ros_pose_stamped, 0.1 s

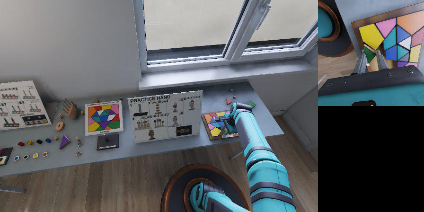R 319 -257 53, 0 0 -100, 95 -31 0, 29. Camera 140 298 898, 51 -26 -82, -45 -89 1
pose: {position: {x: 0.3185, y: -0.2572, z: 0.0526}, orientation: {x: 0.809, y: 0.587, z: -0.001, w: 0.002}}
gripper: {position: 0.0289}

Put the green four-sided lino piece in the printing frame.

pose: {position: {x: 0.3185, y: -0.2570, z: 0.0440}, orientation: {x: 0.809, y: 0.588, z: -0.001, w: 0.002}}
gripper: {position: 0.0260}
